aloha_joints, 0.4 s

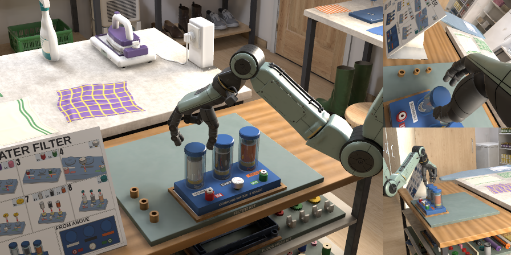R joints -35 11 115 4 -89 -6, 496 334 192, 0 0 -100, 74 67 0, 64, tips 21 13 149, 31 97 150, 8 97 150, -13 48 80. Torso joints 789. Base. Camera -564 955 927, 75 -44 -49, -50 -87 0
[-0.613, 0.189, 2.010, 0.071, -1.554, -0.097, 0.56, 0.021, 0.013, 0.149, 0.031, 0.097, 0.150, 0.008, 0.097, 0.150, -0.013, 0.048, 0.080, 0.789, 0.000, 0.000, 0.000]

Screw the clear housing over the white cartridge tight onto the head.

[-0.608, 0.162, 1.984, 0.073, -1.506, -0.107, 0.44, 0.020, 0.026, 0.148, 0.030, 0.090, 0.150, 0.008, 0.091, 0.149, -0.013, 0.049, 0.078, 0.789, 0.000, 0.000, 0.000]
